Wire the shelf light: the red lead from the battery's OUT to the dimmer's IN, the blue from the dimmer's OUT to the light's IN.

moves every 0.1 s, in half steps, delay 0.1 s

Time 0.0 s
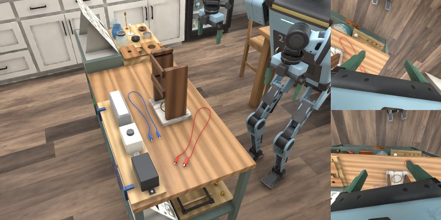C542 R548658547499600500561501421110e562583620 L602661450499600500561500420110e673617420

hold
B504500497
B514501491
B527503482
B541504473
B551504467
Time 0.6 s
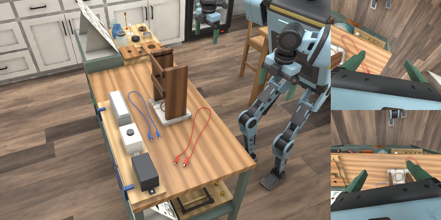C542 R538658546499600500556501417110e558583618 L586660446499600500556501417110e659617413

B559504462
B562504459
B562504459
B559504461
B553504465
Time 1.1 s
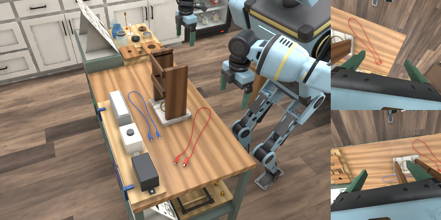C542 R512658545500600500543501410110e543583614 L544661439500600500543500410110e613617396

B543503471
B532502479
B518501488
hold
hold
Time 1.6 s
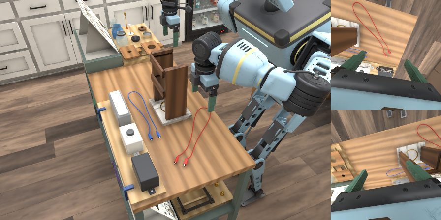C542 R503658546500600501538501407110e536583613 L529661438500600500538500407110e590617391

hold
hold
hold
hold
hold
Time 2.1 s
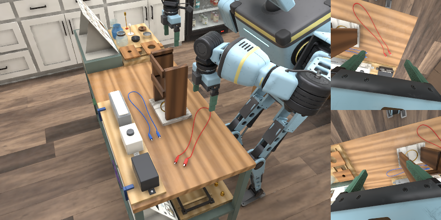C542 R503658546500600501538501407110e537583613 L530661438500600500538500407110e591617391

hold
hold
hold
R500498500 L500498500
hold
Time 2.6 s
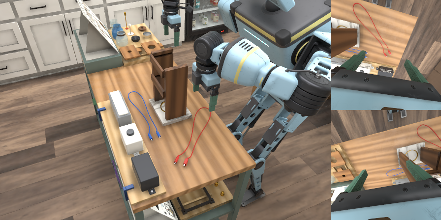C542 R504658546499600501538501407110e537583613 L530660438499600500538500407110e591617391

Re503510504 Le498508499
R500498500e503520504 L500498500e496514498
Re504524506 Le494518499
Re506524505 Le496516500
Re506530505 Le494522499
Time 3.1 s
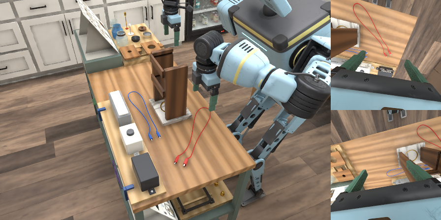C542 R504657546499600500538501407110e537587614 L530660438499600500538501407110e590620391

Re505534504 Le493524501
Re505534503 Le493524501
Re505534503 Le494526504
Re506534501 L500500500e494526504
Re504534500 Le494524504
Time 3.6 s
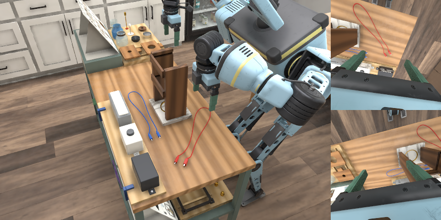C542 R504657546499600500538501407110e539597615 L530660438499600500538501407110e588627391

Re504532500 Le494524504
Re505532498 Le494522504
R500502500e504530497 Le495520506
Re504526497 L500502500e496518505
Re502520496 Le496516505
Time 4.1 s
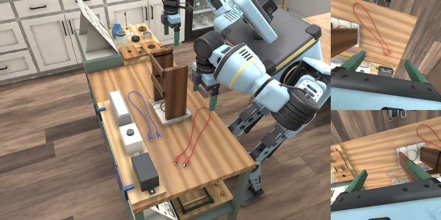C542 R504658546499600501538501407110e540605614 L530660438499600500538500407110e587633393

Re501516498 Le496514503
R498502499
Re501506498 L500502500e499506502
hold
hold
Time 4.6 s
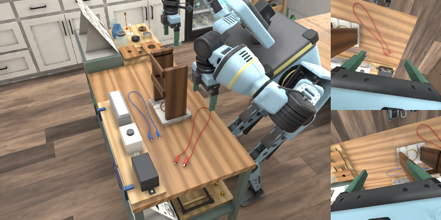C542 R503658546499600501538501407110e540608614 L530660438499600500538500407110e586635393

hold
hold
R484520506494486499484
R466540511487474500468
R447562510484468501500
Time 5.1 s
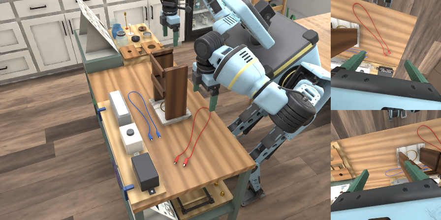C542 R500661547500600496547497412087e538612617 L530660438499600500538500407110e586635393

R433574502483464503475
R428578488484464506500
R427576477484466506482
R427572463483466508500
R427568453482466509482
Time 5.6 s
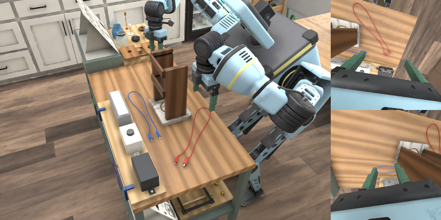C542 R481681543500598481573487433046e526624616 L530660438499600500538500407110e586635393

R430564443482464509500
R433562436482464511500
R439562432483466512500
R445564428482468514500
R455566422482468514500
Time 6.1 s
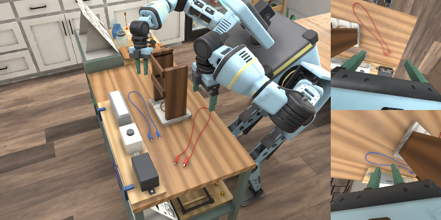C542 R465698526500594466591486462030e512634604 L530661438499600500538500407110e586635393

R466568418482468516500
R478566415482468516500
R491564416482468516500
R500550429483470518500
R504532449485474517500
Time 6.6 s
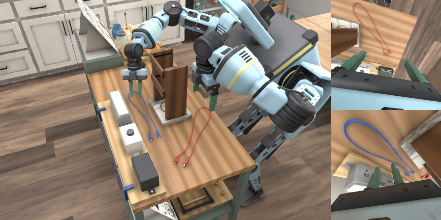C542 R460715505501587451600495493030e504648592 L530661438500600500538500407110e586635393

R504514473490484511500
hold
R501500498
hold
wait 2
R503518495
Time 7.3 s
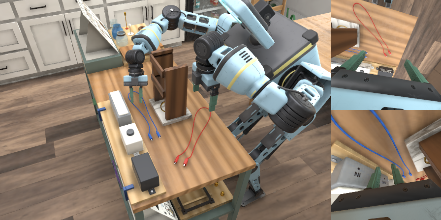C542 R460717501500585448600500500030e503650591 L530661438499600500538500407110e586635393

R503534488
R504544491500498500500
R503542495
R501526498
hold
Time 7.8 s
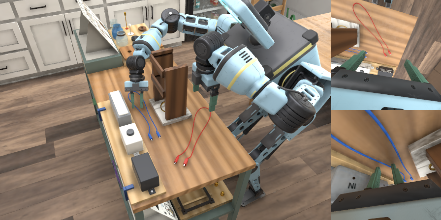C542 R461726499500585447600500501030e502655589 L530661438499600500538500407110e586635393

hold
R501504498501500498470
hold
R501504498500500500500
hold
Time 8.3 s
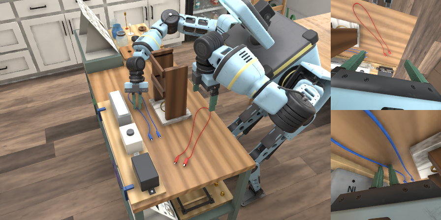C542 R461726499500585447600500501003e502655589 L530661438500600500538500407110e586635393

hold
hold
R503498499
R503488499
R501484498
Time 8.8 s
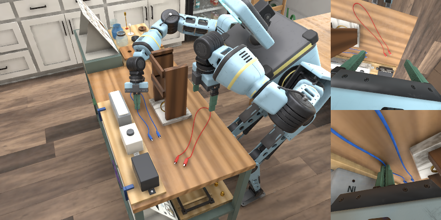C542 R461725499500585448600500501002e502654589 L530661438500600500538500407110e586635393

hold
R500498500
hold
hold
R496500518
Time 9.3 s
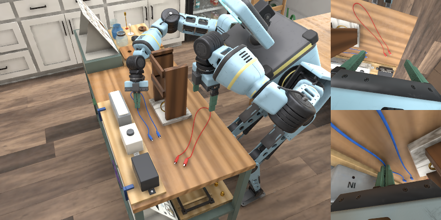C542 R461724499500585447600500501002e502654589 L530661438499600500538500407110e586635393

R493500539503500499500
R489500561504498500500
R484500576506498501500
R482502585507498499500
R482502585507498499500
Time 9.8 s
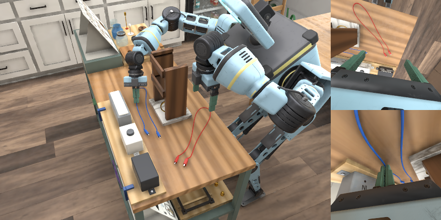C542 R458724513501587450600500502002e505654599 L530661438499600500538500407110e586635393

R482500585507500499500
R483500583506500501500
R482502585506498501500
R482502585509498500500
R483502583509498500500
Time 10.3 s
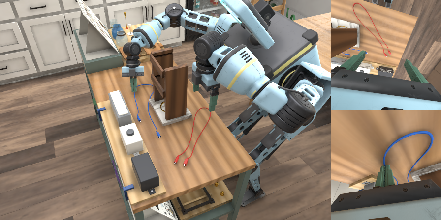C542 R453724536501590456600500503002e509655610 L530661438499600500538500407110e586635393

R483504583507498499500
R485506575507500499500
R487506565506500501500
R489504548506498501500
R493504534
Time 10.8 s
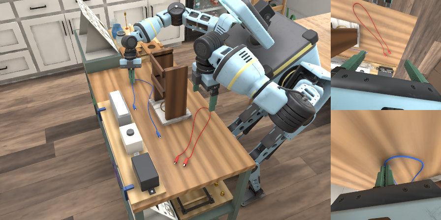C542 R448725557502592462600500504002e512656616 L530661438499600500538500407110e586635393

R497504516
R499502506
R500500500502500501500
hold
hold
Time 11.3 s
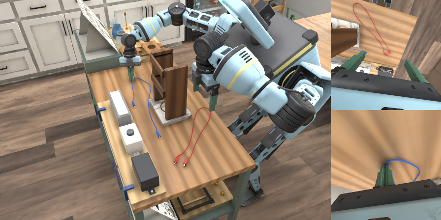C542 R448726559502593463600500505002e512656616 L530661438499600500538500407110e586635393

hold
R500500500500500500528 L494520493497492501485e506498496
L488542483496482503471e512496493
L483564474494472504500e513510486
L478578467494468504472e505526485
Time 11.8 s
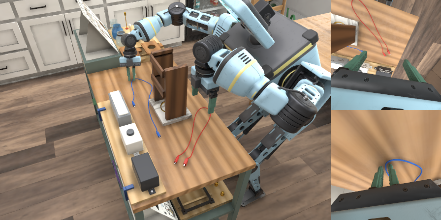C542 R448726559502593463600500505029e512656616 L528666436498600498546499411087e588635392

L477586465494466504500e501534485
L477586465493464506485e500534487
L478586467492464507500e498530490
R500496500 L478586467492466507485
R500478500 L478586467492466507500
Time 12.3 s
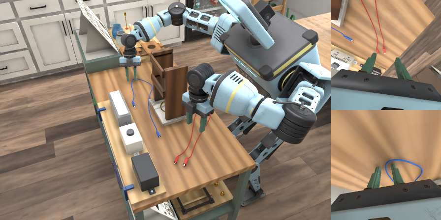C542 R448726559502593463600500505030e512656616 L522690427496599491572496431045e588644388

R502456496498500499504 L479588470492466507500
R506434487498502499500 L481588474494466508500
R514420475498502499504 L484586477493466510500
R525422461497504501500 L491568482494472508500
R532434451496504500500 L495548491497480507500
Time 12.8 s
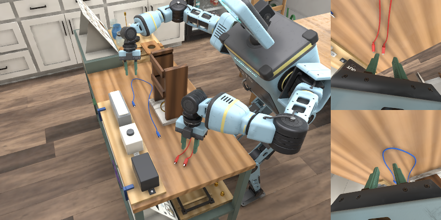C542 R451708554501592462600500503038e515649618 L517714419493598482591499459038e586654387

R529454456 L497524496497488505500
R522470466496502498500 Le497496501
R510486483 L499500502500500500500
R503496495
hold
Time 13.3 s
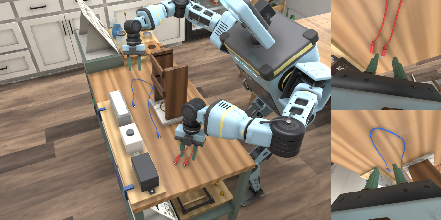C542 R456701547500591460600500501038e516645618 L517717419492598481593500464038e585655387

hold
hold
L504514497500500500503
L504528495
L504536497500502500500
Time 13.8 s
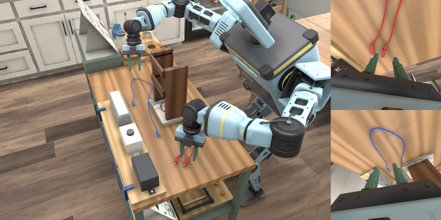C542 R456701547501591459600500501038e516645618 L517721418492598481593500464041e586656387

L503530499
L505518498
L508506497
L511496496
L514490493
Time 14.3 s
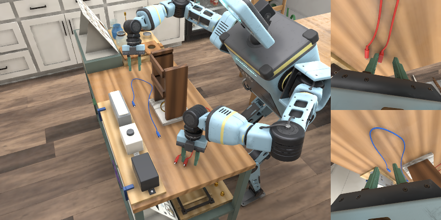C542 R456701547501591459600500501038e516645618 L519725418492598481593500463041e587658386

L517488492
L516492494
L513500495
L511506494
L511508496
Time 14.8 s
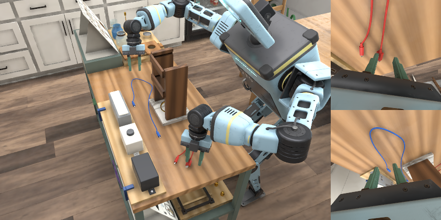C542 R456701547501591459600500501038e516645618 L523724416492598481593500463041e591658384

L508506497
L500498500
L489488504
L478486510
L473492511
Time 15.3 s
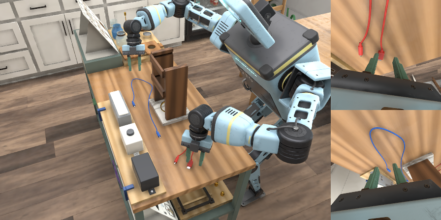C542 R456701547501591459600500501038e516645618 L521722417492598481593500463041e589658384

L483498508
L495500502
hold
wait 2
L500510500
L500522500
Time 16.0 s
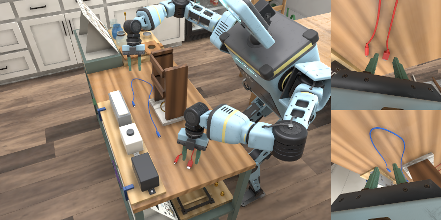C542 R456701547501591459600500501038e516645618 L519722417492598481593500463041e587658385

L501526498
L501524498
L500516500
hold
hold
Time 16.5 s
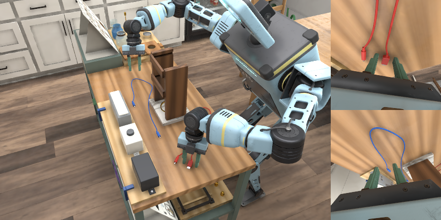C542 R456701547501591459600500501038e516645618 L519727417492598481593500463041e587660385

L500500500500500500460
hold
hold
hold
hold
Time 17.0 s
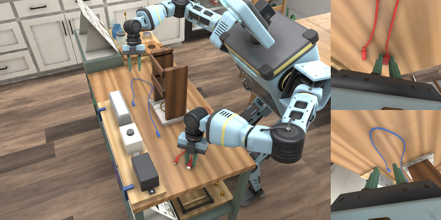C542 R456701547501591459600500501038e516645618 L519727417492598481593500463017e587660385

hold
L500498500
L500484500e499484502
L500468500
L499460502
L500462500
L500476500
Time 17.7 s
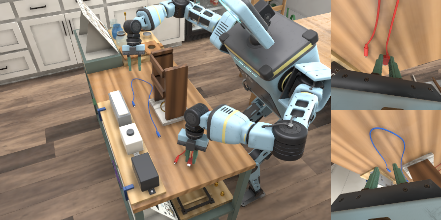C542 R456701547501591459600500501038e516646618 L519720417492598481593500463017e588656386

L500490500
hold
hold
L496490500500512500500
L488478501500526500500
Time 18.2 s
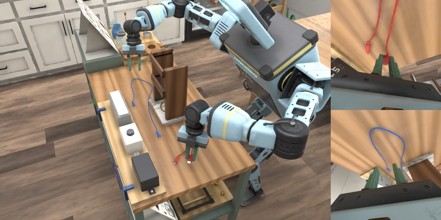C542 R456701547501591459600500501038e516646618 L519718417492598481593500462017e588655385

L471474504501534503500
L456478508501538503500
L446490512498540504500
L444500511496538505500
L444508507496538505500
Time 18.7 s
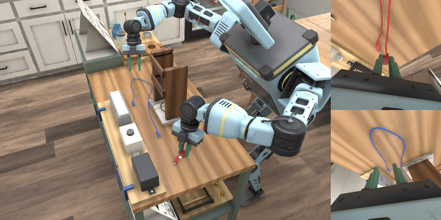C542 R456701547501591460600500501038e516646618 L507714419483597484573501432017e583655389

L445512505498540504500
L446516501497540505500
L448520498495538506500
L456522495494534504500
L464518492496528505500
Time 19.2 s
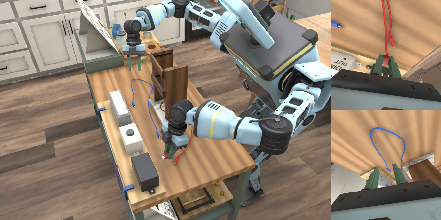C542 R456701547501591460600500501038e516646618 L495718420475596488547501412017e577659393

L475514493498518504500
L485510495
L493506497
L498502499
L500500500
